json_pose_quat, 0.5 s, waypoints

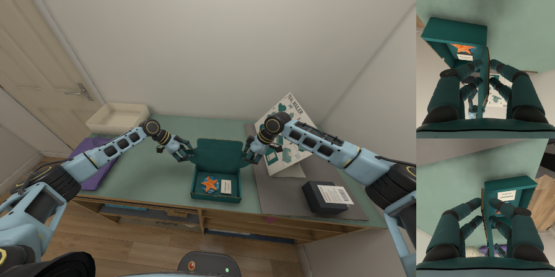R 520 -138 171, 1 25 -97, -99 14 3, 10, tips 19 -13 131, 19 13 131, -19 14 131, -19 -13 131. L 523 135 154, 5 -63 -77, 99 12 -4, 10, tips 19 13 131, 19 -13 131, -19 -14 131, -19 14 131. Base. Camera 136 7 694, 68 6 -73, 9 -100 0
{"right": {"position": [0.520, -0.138, 0.171], "rotation": [0.086, -0.647, 0.751, 0.096], "gripper": 0.010, "thumb": [0.019, -0.013, 0.131], "index": [0.019, 0.013, 0.131], "middle": [-0.019, 0.014, 0.131], "ring": [-0.019, -0.013, 0.131]}, "left": {"position": [0.523, 0.135, 0.154], "rotation": [0.239, 0.619, 0.710, -0.237], "gripper": 0.010, "thumb": [0.019, 0.013, 0.131], "index": [0.019, -0.013, 0.131], "middle": [-0.019, -0.014, 0.131], "ring": [-0.019, 0.014, 0.131]}, "base": [0.000, 0.000, 0.000]}

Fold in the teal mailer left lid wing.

{"right": {"position": [0.503, -0.130, 0.172], "rotation": [0.104, -0.419, 0.900, 0.059], "gripper": 0.000, "thumb": [0.019, 0.006, 0.121], "index": [0.019, -0.016, 0.115], "middle": [-0.019, -0.015, 0.115], "ring": [-0.019, 0.016, 0.116]}, "left": {"position": [0.504, 0.127, 0.156], "rotation": [0.292, 0.406, 0.852, -0.155], "gripper": 0.000, "thumb": [0.019, -0.005, 0.123], "index": [0.019, 0.012, 0.118], "middle": [-0.019, 0.011, 0.118], "ring": [-0.019, -0.010, 0.119]}}
